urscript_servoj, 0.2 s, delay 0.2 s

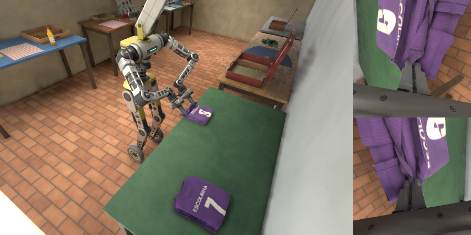R joints 55 25 -105 105 -2 -80 13, 448 -57 826, 77 0 -64, 64 0 77, 4. L joints 58 31 -109 108 -2 -77 16, 446 92 825, 77 0 -64, -64 0 -77, 4. Torso joints 467. Base. Camera 912 -1041 1752, -35 65 -67, 85 52 5
servoj([0.9582, 0.4294, -1.8257, 1.8263, -0.0274, -1.3908, 0.2323]) # right
rq_move(247) # right
servoj([1.0117, 0.5333, -1.8970, 1.8919, -0.0331, -1.3435, 0.2861]) # left
rq_move(246) # left
set_torso([0.467])
set_base([0.000, 0.000, 0.0000])

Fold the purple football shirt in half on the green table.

servoj([0.9593, 0.4270, -1.8238, 1.8274, -0.0242, -1.3938, 0.2300]) # right
rq_move(212) # right
servoj([1.0141, 0.5310, -1.8889, 1.8935, -0.0146, -1.3507, 0.2811]) # left
rq_move(211) # left
